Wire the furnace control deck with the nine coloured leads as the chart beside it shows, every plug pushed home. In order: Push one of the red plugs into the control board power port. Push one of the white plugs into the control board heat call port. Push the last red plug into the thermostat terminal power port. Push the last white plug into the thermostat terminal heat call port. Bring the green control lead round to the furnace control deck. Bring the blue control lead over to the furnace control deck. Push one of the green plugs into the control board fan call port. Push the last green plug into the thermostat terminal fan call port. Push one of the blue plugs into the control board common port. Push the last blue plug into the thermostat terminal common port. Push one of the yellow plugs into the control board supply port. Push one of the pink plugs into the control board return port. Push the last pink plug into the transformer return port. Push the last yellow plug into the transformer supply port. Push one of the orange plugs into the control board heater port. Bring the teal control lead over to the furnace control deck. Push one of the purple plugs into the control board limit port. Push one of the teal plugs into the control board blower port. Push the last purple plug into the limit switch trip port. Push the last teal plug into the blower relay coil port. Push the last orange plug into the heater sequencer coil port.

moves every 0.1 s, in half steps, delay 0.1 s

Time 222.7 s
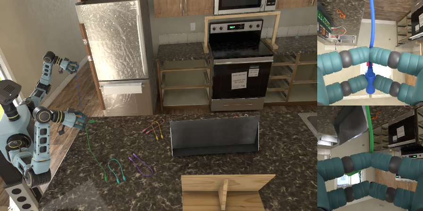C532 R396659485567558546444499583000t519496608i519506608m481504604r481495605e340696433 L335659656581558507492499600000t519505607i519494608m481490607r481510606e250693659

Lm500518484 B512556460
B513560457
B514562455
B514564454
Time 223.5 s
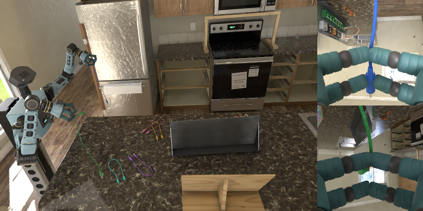C532 R377659503577558527468499595000t519496608i519506608m481504604r481495605e310696467 L363659684580558485519500598000t519505607i519494608m481491607r481510607e282693708

B512558458
B512554461
B511548465
B509542470
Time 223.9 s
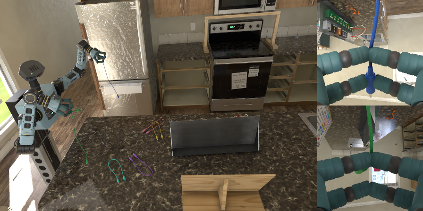C532 R370659513580558517480500598000t519496608i519506608m481504604r481495605e298696486 L379659695578558475531500595000t519505607i519494608m481491607r481510607e302693729

B507536474
B505530479
B504522484
B503514490
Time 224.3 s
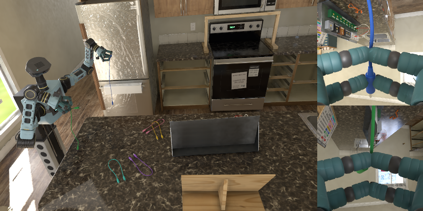C532 R367659519581558511487499599000t519496608i519506608m481504604r481495605e292696499 L389659700576558469538500593000t519505607i519494608m481491607r481510607e316693741

hold
B500502499
B500502499
B500503498
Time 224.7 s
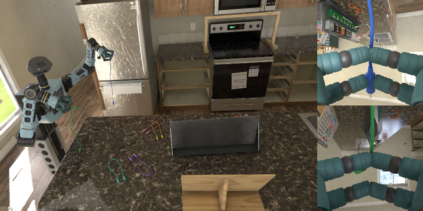C532 R366659520581558510489499599000t519496608i519506608m481504604r481495605e291696502 L391659700575558468539499592000t519505607i519494608m481491607r481510607e319693744

B499505497
B499506496
B500508495
B500509495
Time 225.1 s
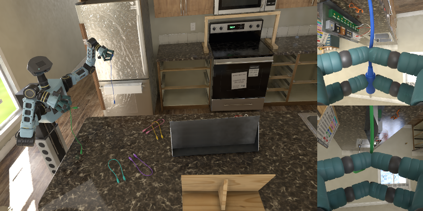C532 R365659521581558509489499599000t519496608i519506608m481504604r481495605e290696504 L391659701575558468540500592000t519505607i519494608m481491607r481510607e320693745

B499509495
B499509494
B500510494
B500510494
